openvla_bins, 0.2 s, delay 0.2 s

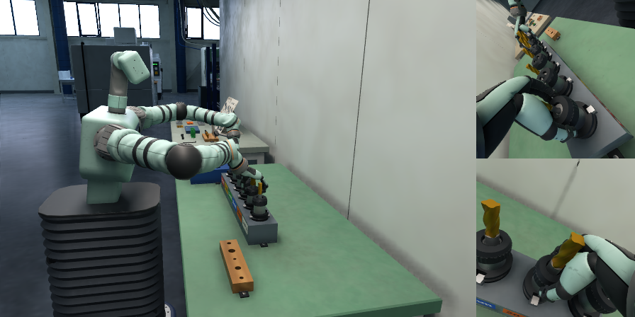R 54 117 1245, -3 83 56, 100 1 4, 49, tips 8 9 104, 20 71 105, 5 69 105. L -21 18 1604, -1 96 27, -26 -26 93, 49, tips 14 -7 105, 19 -70 106, 5 -68 106. Camera 576, 1 -97 -26

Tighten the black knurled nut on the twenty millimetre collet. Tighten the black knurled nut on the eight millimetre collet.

128 128 128 128 128 128 185 129 129 128 128 128 128 128 127 128 129 129 128 128 128 128 184 128 128 128 128 128 128 128 129 128
